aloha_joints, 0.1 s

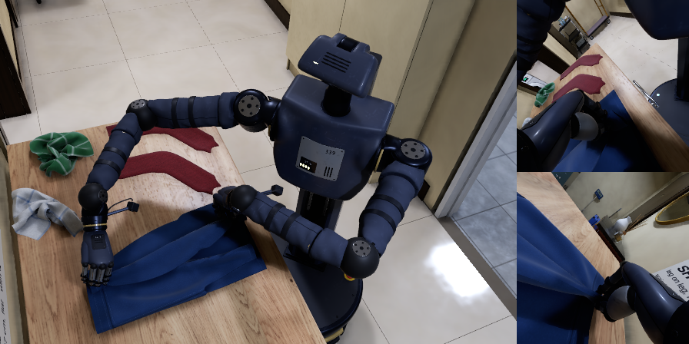R joints 54 72 -58 86 107 -39 -54, 608 -405 859, 36 0 -93, 65 72 25, 1, tips 15 31 124, 21 47 125, 2 46 125, -13 47 121, -28 49 109. L joints 85 -3 -91 98 107 -59 -38, 269 -187 875, 0 0 -100, 70 72 0, 0, tips 14 -41 124, 22 -54 126, 3 -53 127, -13 -47 121, -28 -49 109. Torso joints 600. Base. Camera 1088 164 2046, -63 -22 -74, -39 92 6
[1.489, -0.061, -1.594, 1.718, 1.870, -1.031, -0.671, 0.00, 0.014, -0.041, 0.124, 0.022, -0.054, 0.126, 0.003, -0.053, 0.127, -0.013, -0.047, 0.121, -0.028, -0.049, 0.109, 0.947, 1.254, -1.014, 1.503, 1.875, -0.673, -0.939, 0.01, 0.015, 0.031, 0.124, 0.021, 0.047, 0.125, 0.002, 0.046, 0.125, -0.013, 0.047, 0.121, -0.028, 0.049, 0.109, 0.600, 0.000, 0.000, 0.000]

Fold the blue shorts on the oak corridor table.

[1.488, -0.067, -1.594, 1.714, 1.868, -1.030, -0.668, 0.00, 0.020, -0.074, 0.108, 0.019, -0.035, 0.117, 0.005, -0.041, 0.121, -0.012, -0.048, 0.122, -0.028, -0.049, 0.109, 0.944, 1.255, -1.014, 1.502, 1.878, -0.673, -0.942, 0.00, 0.019, 0.061, 0.111, 0.019, 0.030, 0.116, 0.005, 0.038, 0.121, -0.012, 0.047, 0.121, -0.028, 0.050, 0.109, 0.600, 0.000, 0.000, 0.000]
